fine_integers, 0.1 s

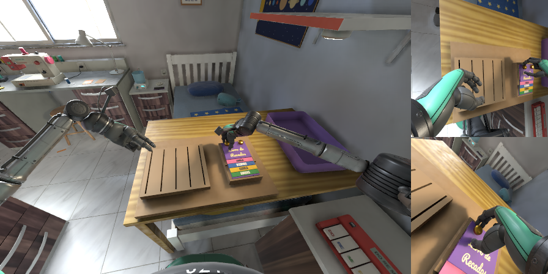R 555 -123 85, -1 -1 -100, 97 24 -1, 34, tips 14 22 124, 24 71 126, 6 71 125, -10 40 62, -22 39 57. L 451 193 189, -38 -81 -45, -67 -9 73, 21, tips 11 -37 124, 21 -80 125, 4 -67 125, -10 -40 66, -22 -39 59. Base. Head -2 41. Camera 103 -3 557, 73 -2 -69, -3 -100 0
55494,-12313,8454,-19353,-24665,212,3436,1436,2185,12421,2382,7118,12558,597,7124,12546,-978,4019,6226,-2155,3874,5709,45107,19275,18878,17695,-10196,1072,2124,1117,-3711,12448,2101,-8018,12542,382,-6651,12543,-976,-3990,6593,-2153,-3863,5931,0,0,0,-298,7114

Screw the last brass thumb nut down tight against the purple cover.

55702,-12468,8503,-14130,-27946,125,3464,1452,2120,12423,2379,7126,12556,594,7133,12543,-981,4040,6360,-2115,3882,5866,45122,19320,18796,17690,-10191,1065,2122,1107,-3715,12449,2033,-7979,12544,380,-6646,12546,-979,-3996,6589,-2105,-3863,6001,-4,7,-1,-293,7112
